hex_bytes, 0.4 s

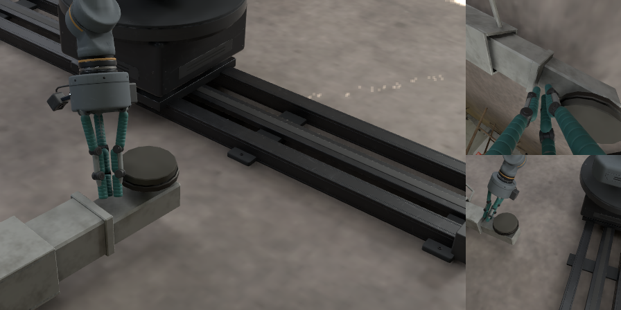R -172 820 1049, 12 85 -51, -33 52 79, 13. Camera 971, 3 57 82, 100 -5 0

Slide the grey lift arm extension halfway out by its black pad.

7F880B812800800800E50
